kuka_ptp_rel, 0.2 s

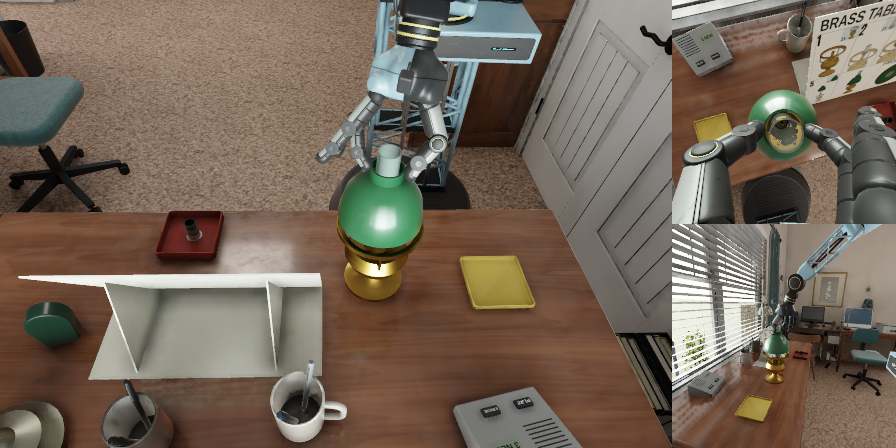R joints 28 20 16 114 -18 25 106, 717 -175 318, 36 -13 -92, -26 -97 3, 49, tips 0 -37 175, 30 103 174, 0 36 178, -30 94 177. Torso joints 509. Camera 1240 -246 754, -66 -2 -75, -4 100 1

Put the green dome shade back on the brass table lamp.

PTP_REL {A1 -1.12, A2 0.71, A3 -0.48, A4 0.11, A5 -3.65, A6 -0.18, A7 3.51}
GRIP(34.5)
SET_torso({t1 -0.9})
